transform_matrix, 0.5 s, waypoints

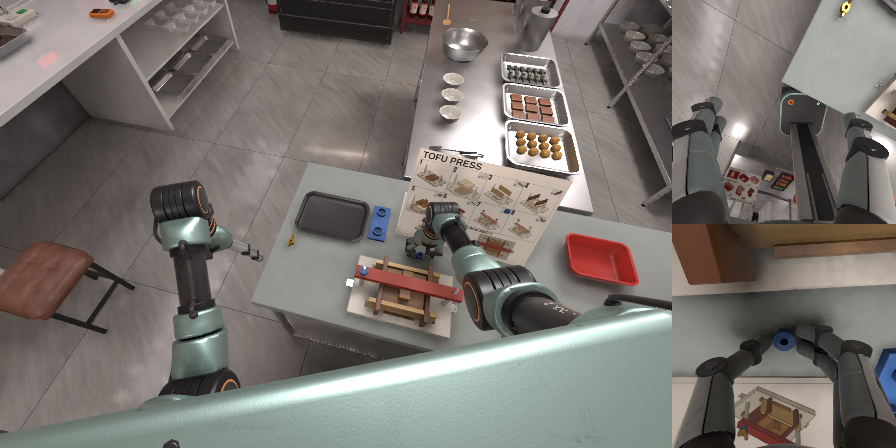R 490 -358 816, 0 0 -100, 41 91 0, 27, tips 0 -22 145, 12 21 146, -12 22 146. L 448 194 1056, 0 0 -100, 0 -100 0, 126, tips 0 75 145, 12 -74 147, -12 -74 147. Base. Camera 122 -12 1689, 52 -9 -85, -17 -99 0
right matrix: -0.911 0.411 -0.002 0.490 0.411 0.911 0.001 -0.358 0.002 0.000 -1.000 0.816; gripper: 0.027; thumb: 0.000 -0.022 0.145; index: 0.012 0.021 0.146; middle: -0.012 0.022 0.146
left matrix: 1.000 0.000 -0.002 0.448 0.000 -1.000 0.000 0.194 -0.002 0.000 -1.000 1.056; gripper: 0.126; thumb: 0.000 0.075 0.145; index: 0.012 -0.074 0.147; middle: -0.012 -0.074 0.147
base: 0.000 0.000 0.000

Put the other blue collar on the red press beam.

right matrix: -0.911 0.412 -0.002 0.490 0.412 0.911 0.000 -0.358 0.002 -0.001 -1.000 0.816; gripper: 0.012; thumb: 0.000 -0.014 0.145; index: 0.012 0.014 0.146; middle: -0.012 0.014 0.146
left matrix: 1.000 0.000 -0.003 0.448 0.000 -1.000 0.000 0.194 -0.003 0.000 -1.000 1.056
